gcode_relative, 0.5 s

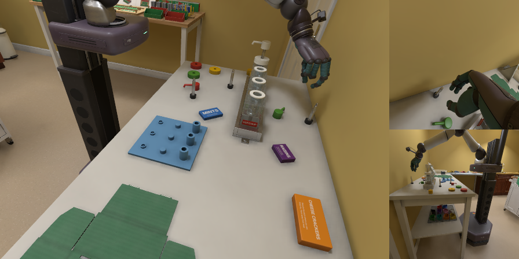R 783 7 1006, 14 0 -99, 65 -75 9, 24, tips 15 28 124, 24 66 125, 6 66 125, -10 40 66, -21 39 60. Base. Camera 582 -708 1289, -18 76 -63, 96 28 7

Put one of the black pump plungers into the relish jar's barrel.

G91 G1 X22.1 Y-8.8 Z-29.3 A0.9 B-1.1 C-4.8 S24.5
